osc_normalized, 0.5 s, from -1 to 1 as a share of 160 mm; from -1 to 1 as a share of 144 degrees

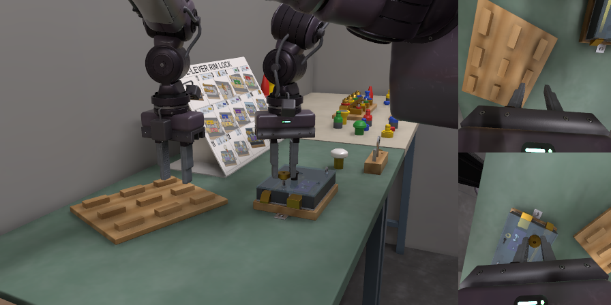R 347 107 929, 0 0 -100, 61 79 0, 24. L 446 297 943, 0 -1 -100, -93 -37 1, 39. Base. Camera -214 708 1208, 74 -61 -28, -64 -77 -2

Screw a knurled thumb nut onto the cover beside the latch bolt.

[-0.002, -0.003, -0.068, 0.002, 0.000, 0.000, 1.00, 0.000, 0.000, 0.000, 0.000, 0.000, 0.000, 0.29, 0.000, 0.000, 0.000]
